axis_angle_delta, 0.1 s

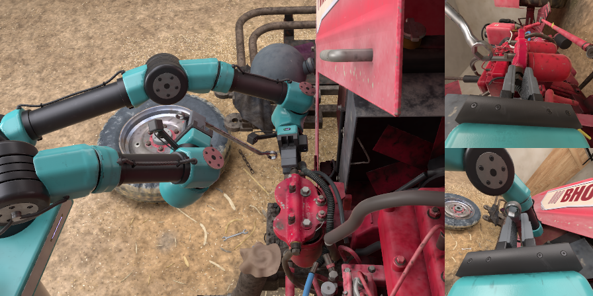R 549 256 1094, -8 100 -2, 64 7 76, 12. L 764 307 896, 9 -100 0, 13 1 -99, 16. Camera 836 -598 1972, -18 65 -74, 98 17 -9

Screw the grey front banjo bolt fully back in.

right position: 0.0 0.0 0.0; rotation: 0.34 -0.94 0.07 0.2; gripper: 0.0
left position: 0.0 0.0 0.1; rotation: -0.06 1.00 0.00 7.8; gripper: 3.1
